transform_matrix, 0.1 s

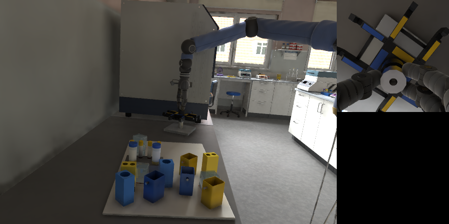R 753 -644 158, 0 1 -100, 8 -100 -1, 26, tips 0 -27 176, 15 22 177, -15 22 177. Base. Camera 922 786 463, -6 -97 -24, -100 4 7
matrix: 0.997 0.082 0.002 0.753 0.082 -0.997 0.006 -0.644 0.003 -0.006 -1.000 0.158; gripper: 0.026; thumb: 0.000 -0.027 0.176; index: 0.015 0.022 0.177; middle: -0.015 0.022 0.177
base: 0.000 0.000 0.000

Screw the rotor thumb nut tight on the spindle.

matrix: 0.999 -0.049 0.002 0.753 -0.049 -0.999 0.007 -0.644 0.001 -0.007 -1.000 0.159; gripper: 0.011; thumb: 0.000 -0.010 0.171; index: 0.015 0.013 0.174; middle: -0.015 0.011 0.174
